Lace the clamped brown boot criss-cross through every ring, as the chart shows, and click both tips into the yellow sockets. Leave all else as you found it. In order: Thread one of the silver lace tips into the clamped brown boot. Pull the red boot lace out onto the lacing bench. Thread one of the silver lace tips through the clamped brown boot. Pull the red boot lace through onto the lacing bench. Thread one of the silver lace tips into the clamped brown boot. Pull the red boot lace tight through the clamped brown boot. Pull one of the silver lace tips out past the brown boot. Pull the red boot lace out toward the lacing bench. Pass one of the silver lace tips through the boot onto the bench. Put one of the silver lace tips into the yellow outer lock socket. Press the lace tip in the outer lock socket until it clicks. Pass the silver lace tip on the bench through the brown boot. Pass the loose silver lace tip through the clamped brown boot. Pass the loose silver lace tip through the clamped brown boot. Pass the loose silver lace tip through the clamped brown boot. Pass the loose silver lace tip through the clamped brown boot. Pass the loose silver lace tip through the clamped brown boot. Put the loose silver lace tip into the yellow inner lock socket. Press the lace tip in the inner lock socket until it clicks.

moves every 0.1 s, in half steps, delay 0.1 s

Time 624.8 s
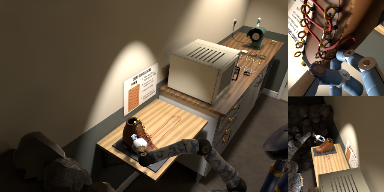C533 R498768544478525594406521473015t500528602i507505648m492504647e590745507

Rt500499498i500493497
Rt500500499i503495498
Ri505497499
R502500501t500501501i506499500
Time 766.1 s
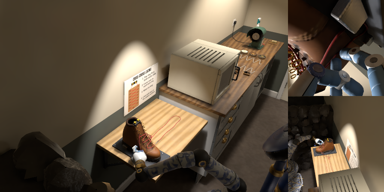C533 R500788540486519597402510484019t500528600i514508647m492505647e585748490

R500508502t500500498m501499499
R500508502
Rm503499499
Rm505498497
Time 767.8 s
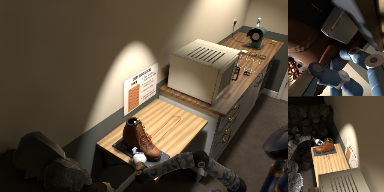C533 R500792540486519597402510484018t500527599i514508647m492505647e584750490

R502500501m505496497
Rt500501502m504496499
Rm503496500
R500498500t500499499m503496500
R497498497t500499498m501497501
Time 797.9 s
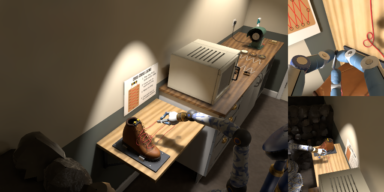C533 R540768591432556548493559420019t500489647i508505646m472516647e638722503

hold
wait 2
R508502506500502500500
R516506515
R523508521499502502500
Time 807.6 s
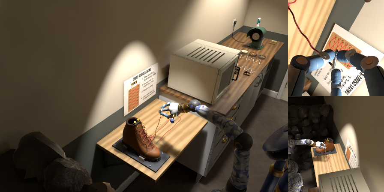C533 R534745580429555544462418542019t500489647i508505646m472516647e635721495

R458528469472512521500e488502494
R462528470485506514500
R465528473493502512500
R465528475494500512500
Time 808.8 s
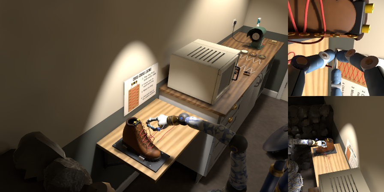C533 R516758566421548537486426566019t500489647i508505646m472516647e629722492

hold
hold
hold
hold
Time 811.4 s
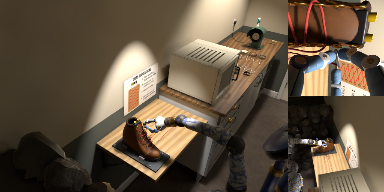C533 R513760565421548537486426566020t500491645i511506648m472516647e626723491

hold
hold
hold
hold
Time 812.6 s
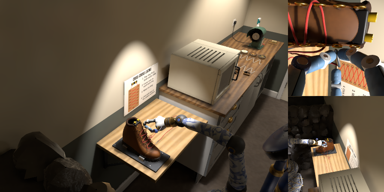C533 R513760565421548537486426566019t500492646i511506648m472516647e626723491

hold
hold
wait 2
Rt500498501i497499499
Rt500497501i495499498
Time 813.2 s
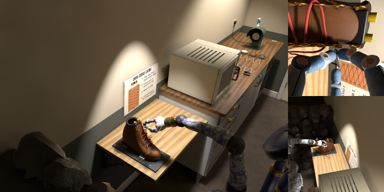C533 R513760565421548537486426566019t500492646i511506648m472516647e626723491

Rt500496501i493498497
Rt500497500i493497496
Rt500500499
Rt500502499i501499500
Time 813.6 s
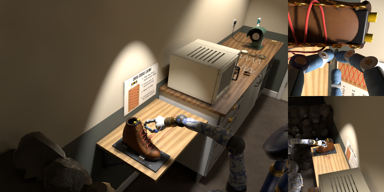C533 R513760565421548537486426566018t500487648i505504645m472516647e626723491

Ri504501502
Rt500502500i505502503
hold
hold
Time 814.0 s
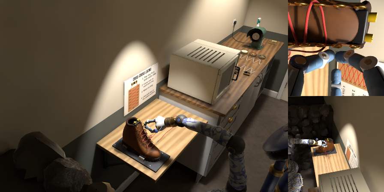C533 R513760565421548537486426566018t500489647i506504646m472516647e626723491

hold
hold
hold
R510496508
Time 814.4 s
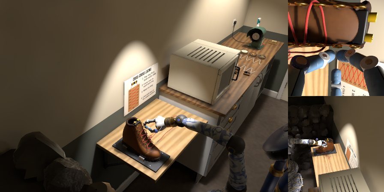C533 R513760565421548537486426566019t500490647i508505647m472516647e626723491

R520494516
R532494523501498496500
R535496527504496489500
R532500523505490476500
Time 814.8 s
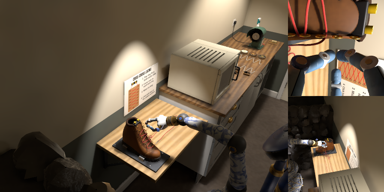C533 R516759568421549537485426566019t500490647i508505647m472516647e628723492

R524506517507484461500e464510504
R522512515509478451500
R524514517510472444500
R524514517507468441500e407538524
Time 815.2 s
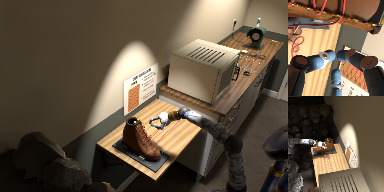C533 R523761572431565532460429559019t500490647i508505647m472516647e622724493

R524514517505464441500e400550540
R522516515501460444500e405560559
R522516515498460447500e417566577
R518514514497468460500e439558572
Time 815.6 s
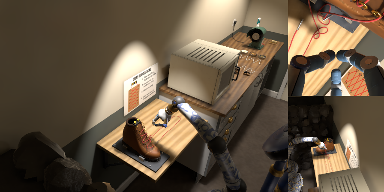C533 R528764575456587520423451541019t500490647i508505647m472516647e603734500

R515512511496478472500e443560554
R509508504496484482500e439568537
R500506498500488490500e449556520
hold
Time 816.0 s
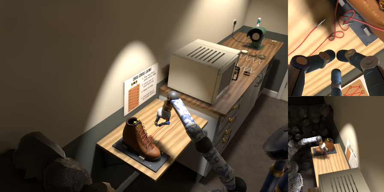C533 R533767577474596512408471526019t500490647i508505647m472516647e590746512

hold
R500500500
hold
hold
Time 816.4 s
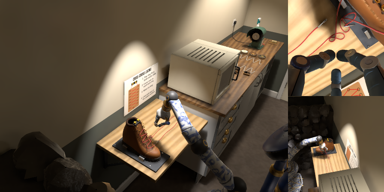C533 R532767577475596512407473524019t500490647i508505647m472516647e587750513

Rt500494499i505503500m490506501
Rm488507502
Rt500482505i512507505m488507502
Rt500483505i512507505m488507501
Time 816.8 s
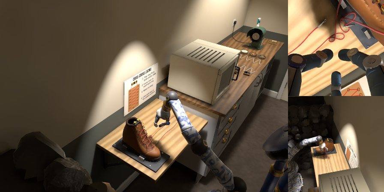C533 R532767577475596512407472524031t500485646i512507647m464521648e587750513

Rt500482504i512507504m487507500
Rt500482502i513507503m487507499
Rt500482501i513507502m489506499
Rt500482501i513507502m492505500
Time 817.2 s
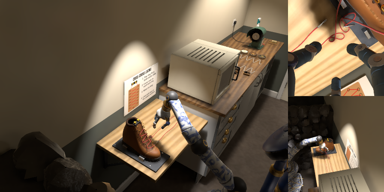C533 R532767577475596512407472524068t500462652i526515652m450529648e587750513

Rt500482499i513507501m494503500
Rt500482498i513507500m495503500
Rt500482497i513508500m495503500
Rt500486498i513508499
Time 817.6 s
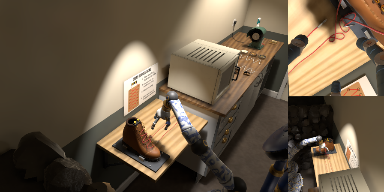C533 R532767577475596512407472524100t500440651i541524654m443533648e587750513

R500500500500498498500t500490499i513508499m496502500
R501510498499494496500t500493499i513507498m496502500
R503522497500488492500t500493499i513507497m496502500
R504542493498474482500t500493498i511506496m496503499
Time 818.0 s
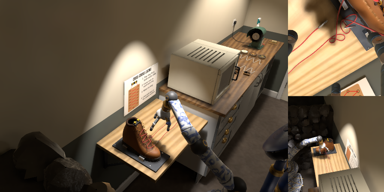C533 R532768576476597511406474521125t500427649i557533652m437536648e587750513

R506554490497466476500t500494498i509506496m495503499e487518507
R503542493498474482500t500494498i509505496m495503499e493512504
R501514494i507504497
Rm497502499
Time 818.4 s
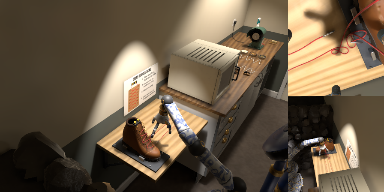C533 R533777575487599506401487503142t500419647i568539648m431540647e585753513

hold
Rt500501500
Rt500501500
hold
R502498501
R504496501e494508501
hold
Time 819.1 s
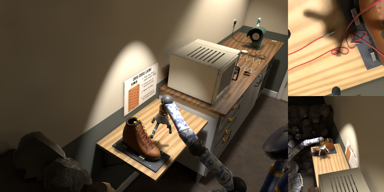C533 R534777575487599507401487503142t500418646i571541647m430541647e585753513

hold
hold
hold
R500492500e500494502
R500480500e500482500
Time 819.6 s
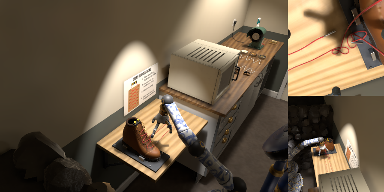C533 R534776575487599507401487503142t500418646i571541647m430541647e584754513

R500466500e498468500
R500456500e500458502
R500446500e506454507
R500446500e503452505
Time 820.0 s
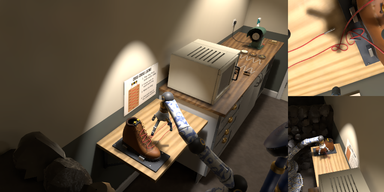C533 R534770575487599507401487503142t500418646i571541647m430541647e584748514

R500450502e502452501
R500452502e500452498
R500452500e500454498
R500452500e500454500
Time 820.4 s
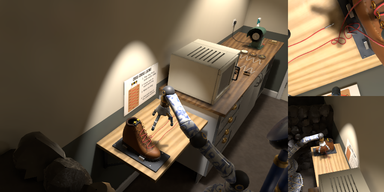C533 R534759575487599507401487503142t500418646i571541647m430541647e585738515

R500452500e502452500
R500452500e502452500
R500452500e500454500
R500454500e500454500
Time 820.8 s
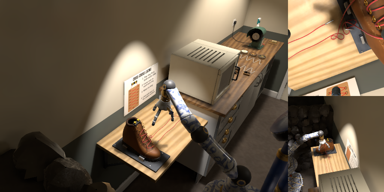C533 R534749575487599507401487503142t500418646i571541647m430541647e585728515

R500456500e500454500
R500462500e497458497
R500474502e494466491
hold
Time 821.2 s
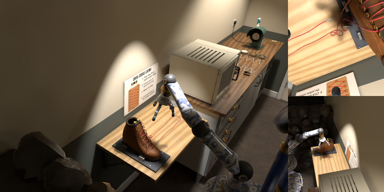C533 R534740575487599506401487503142t500418646i571541647m430541647e585719514

hold
hold
hold
hold
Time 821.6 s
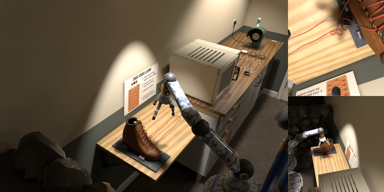C533 R534739575487599507401487503142t500418646i571541647m430541647e584716513

hold
R501496498
R503490493502498500500
R507482488505496497500
R512474483507496496500e508480473
R517464477509494496500e514472464
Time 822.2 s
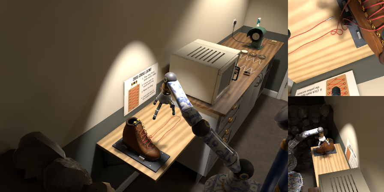C533 R535737574488599508401487502142t500418646i571541647m430541647e584716512

R526456471511492495500e519466457
R534450468515490492500e523464449
R541448464514486491500e530460444
R551446463516484488500e538456442
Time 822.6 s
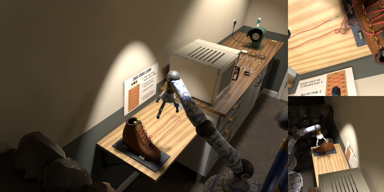C533 R540729569490598516401491495142t500418646i571541647m430541647e588709503

R561448463515482486500e548454442
R572452465514480482500e559452443
R581456469513476478500e568452449
R587464476513470474500e578452457
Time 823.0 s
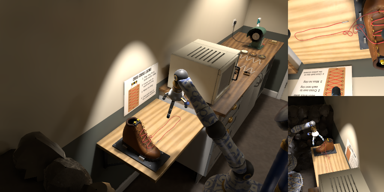C533 R552718561496597525402501482142t500418646i571541647m430541647e598699491

R589474485511466469500e587454469
R587484496512460464500e592458483
R582494508511452460500e596464498
R572502520512446456500e599468518
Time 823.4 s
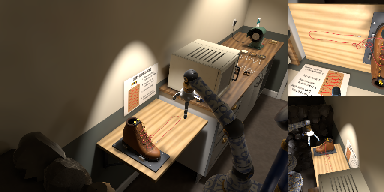C533 R570712558508593535411522459142t500418646i571541647m430541647e616689484

R559510532511446458500e600472542
R539512536505462478500e596482570
R524504542496506517500e581494592
R517494547482558556500
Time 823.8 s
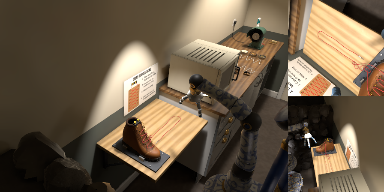C533 R583713564516588546439545435142t500418646i571541647m430541647e637684492

R511490549469592571500
R507492548460604567500
R500502551455604556500e503522585
R492512553453604546500e490526578
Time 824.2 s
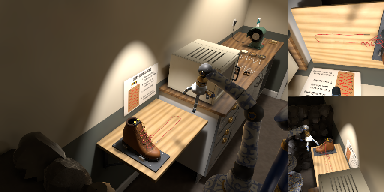C533 R585712573495597525403501476142t500418646i571541647m430541647e646686512

R483518551451602536500e481532576
R478526548448600524500e473536576
R472534546448596516500e465538570
R464538539450590507500e457540563
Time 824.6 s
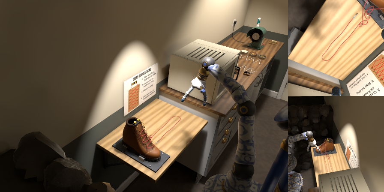C533 R581715583477597499416481551142t500418646i571541647m430541647e642692528

R460540532453586501500e452542556
R453542527455580494500e447542547
R451542520460574489500e444542540
R449542512464568486500e444542532
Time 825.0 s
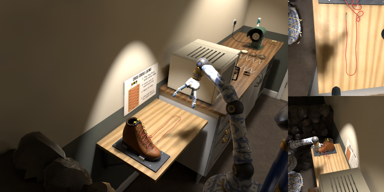C533 R573723589470594482464506593142t500418646i571541647m430541647e632701541

R450540505469564483500e446542525
R449538500473558482500e447540519
R449536493477550481500e449536512
R455532490481544482500e453534509
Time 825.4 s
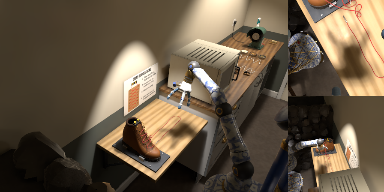C533 R562732591471592473511531595142t500418646i571541647m430541647e620710546

R458528489486538483500
R462524486488532484500
R466520487491526486500
R474516487493522489500
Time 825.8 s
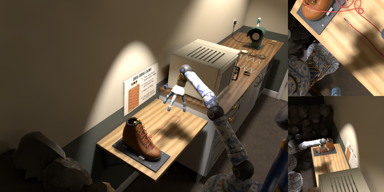C533 R553738588475592470541538583142t500418646i571541647m430541647e611717548

R481512490496516491500
R488508491499510494500
R491506498500506498500
R498500499500502500500
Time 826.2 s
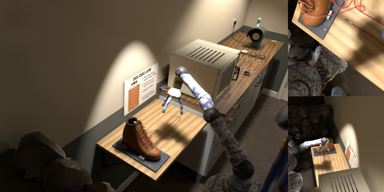C533 R549741586478593470553537576142t500418646i571541647m430541647e607720547

hold
hold
R502498500
R502500500e496506499
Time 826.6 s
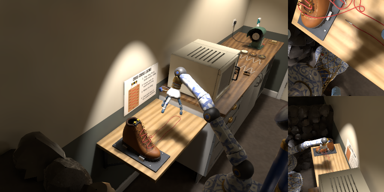C533 R548741586478593470554537575142t500418646i571541647m430541647e607720547

R500512500e496516499
R500528500e498530500
R500544500e507528494
R502554500e512520489
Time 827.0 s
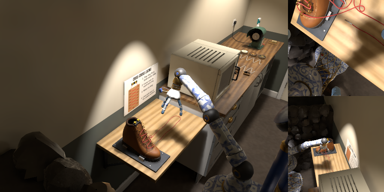C533 R549744586478593470554537576142t500418646i571541647m430541647e606723547

R501552498e510524489
R502548500e503538497
R500544500e499548502
R500536500e492562508
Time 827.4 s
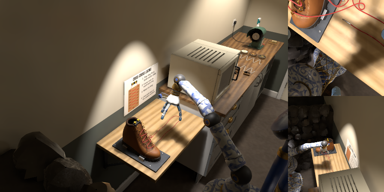C533 R549755586478593470554537575142t500418646i571541647m430541647e608729546

R500520500e487558513
Re490532509
hold
hold
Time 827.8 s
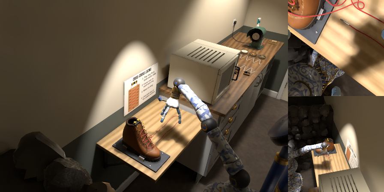C533 R549760586478593470554537575142t500418646i571541647m430541647e606739547

hold
Rt500501500i499499500m501499500
Rt500502501i497499501m504498501
Rt500518506i487493505m512492505
Rt500518506i487493504m512492504
Rt500518505i487493504m513492504
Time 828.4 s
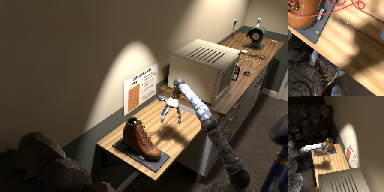C533 R549760586478593470554537575140t500422648i568539648m433539648e606739547

Rt500522503i487492503m513493503
Rt500524500i487492502m513493502
Rt500524499i487492501m513493501
Rt500524497i487493501m513493501
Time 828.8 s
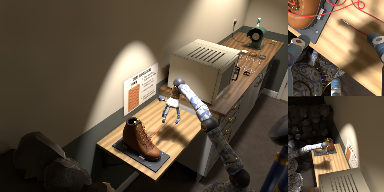C533 R549760586478593470554537575096t500450654i551530653m449530652e606739547

Rt500523494i487493500m513493500
Rt500523493i489493499m512493499
Rt500522491i492495499
Rt500521489i494496498m506496498
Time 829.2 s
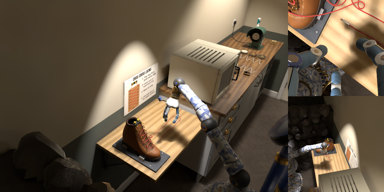C533 R549760586478593470554537575054t500479648i536521653m464521653e606739547

Rt500507499i501501498m499500498
Rt500513493i496498498m505497498
Rt500517486i495497498m505497498
Rt500518486i493496498m507496498
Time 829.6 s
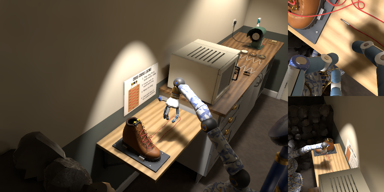C533 R549760586478593470554537575036t500496642i532519651m468518650e606739547

Rt500516484i494497498m505497498
Rt500513485i496498498m504498498
Rt500512482i497498498
Rt500508490
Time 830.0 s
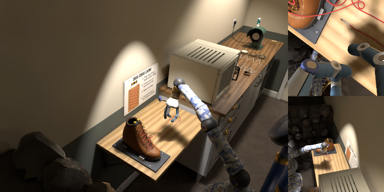C533 R549760586478593470554537575035t500519622i525515648m475514648e606739547

Rt500504494m501499499
Rt500501496
Rt500500497
Rt500500498
